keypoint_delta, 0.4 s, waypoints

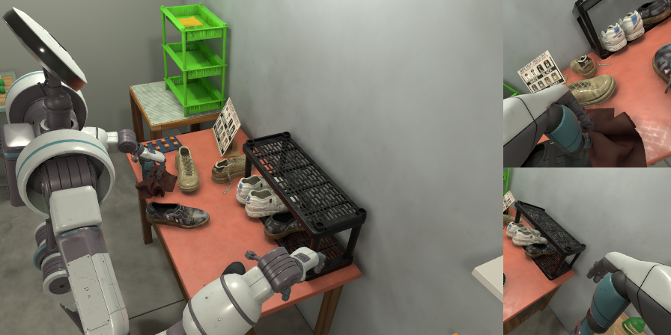R 208 1010 803, 12 98 14, 67 -18 72, 108, tips 21 -6 153, 30 122 155, 6 122 154. L -369 1338 1651, 0 100 1, -87 1 -49, 1, tips 17 -39 153, 32 -60 154, 6 -60 154. Base. Camera 1399, 4 61 79, 100 -7 0

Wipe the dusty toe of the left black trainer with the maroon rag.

R500499500497501497503500504t500499500i500499500m500500500 L491498500504500502496500497t507476492i497515493m501507496 B500500500
